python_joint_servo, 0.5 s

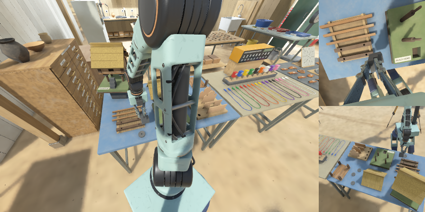R joints 40 14 28 125 -9 43 13, 391 -93 120, 1 0 -100, -33 -94 0, 17. Torso joints 340. Base. Head -39 47. Camera -18 85 652, 53 -43 -73, -63 -78 0
arm.servo_j([0.700, 0.236, 0.490, 2.188, -0.160, 0.744, 0.233])
arm.gripper.move(0.017)
torso.move(0.340)
base.move(0.000, 0.000, 0.000)
head.move(-0.676, 0.816)

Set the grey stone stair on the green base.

arm.servo_j([0.741, 0.199, 0.384, 2.206, -0.120, 0.746, 0.430])
arm.gripper.move(0.000)
